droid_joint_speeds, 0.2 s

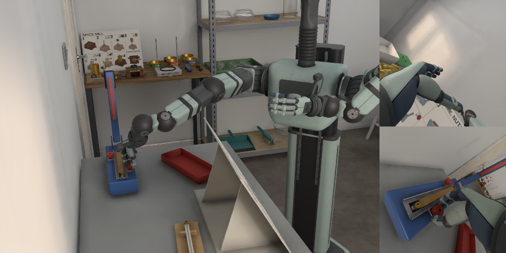R joints 101 -1 -30 36 31 -76 75, 604 -419 81, -1 -1 -100, -40 -92 1, 24, tips 13 21 105, 20 57 106, 5 57 106, -9 34 55. L joints 143 34 20 137 -60 50 0, 486 49 356, 37 -91 17, -92 -39 -10, 81, tips 13 10 103, 18 -89 104, 3 -89 105, -11 -90 102. Torso joints 666. Base. Camera 1606 509 755, -77 -52 -37, -54 84 -4

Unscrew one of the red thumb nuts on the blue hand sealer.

[0.10, -0.04, 0.08, 0.19, 0.05, 0.16, -0.10, 0.92, 0.002, 0.013, -0.005, 0.001, -0.006, -0.002, 0.000, -0.008, -0.005, 0.000, 0.000, 0.000, 0.00, 0.00, 0.00, 0.00, 0.00, 0.00, 0.00, 0.00, 0.000, 0.000, 0.000, 0.000, 0.000, 0.000, 0.000, 0.000, 0.000, 0.000, 0.000, 0.000, 0.000, 0.000, 0.000, 0.00]
